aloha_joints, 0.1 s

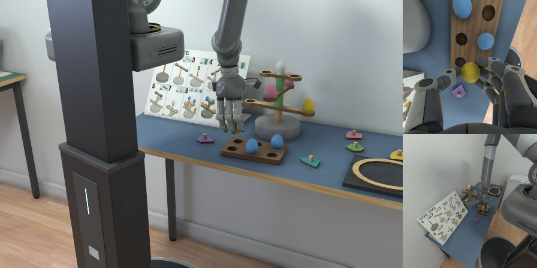R joints 22 53 12 133 64 -21 91, 400 -83 99, 4 -12 -99, -93 -36 0, 38, tips 0 -30 175, 30 23 177, 0 31 178, -30 24 177. Torso joints 936. Base. Camera -738 -926 668, 69 61 -39, 66 -75 -1
[0.380, 0.928, 0.213, 2.324, 1.119, -0.369, 1.595, 0.25, 0.000, -0.030, 0.175, 0.030, 0.023, 0.177, 0.000, 0.031, 0.178, -0.030, 0.024, 0.177, 0.936, 0.000, 0.000, 0.000]

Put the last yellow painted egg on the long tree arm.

[0.214, 0.874, 0.105, 2.267, 1.354, -0.227, 1.401, 0.15, 0.000, -0.025, 0.174, 0.030, 0.023, 0.177, 0.000, 0.024, 0.176, -0.030, 0.023, 0.177, 0.934, 0.000, 0.000, 0.000]
